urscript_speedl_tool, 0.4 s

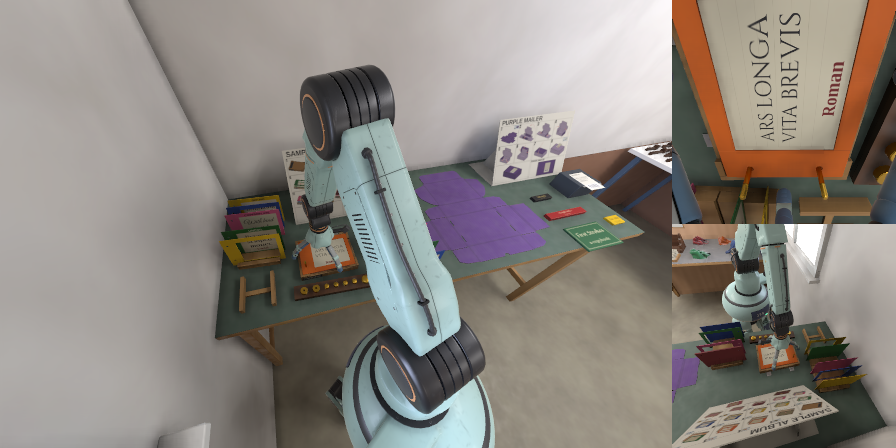R -54 696 454, 0 100 0, -29 0 -96, 142, tips 0 -99 135, 85 49 136, -85 49 136. Base. Head -43 50. Camera 731, 0 76 65, 100 0 0

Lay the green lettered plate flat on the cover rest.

speedl(in_tool([0.001, -0.002, -0.112, 0.00, 0.00, 0.00]), a=5)
rq_move(0)
set_thumb([0.000, 0.000, 0.000])
set_index([0.000, 0.000, 0.000])
set_middle([0.000, 0.000, 0.000])
set_base([0.000, 0.000, 0.000])
set_head([0.00, 0.00])
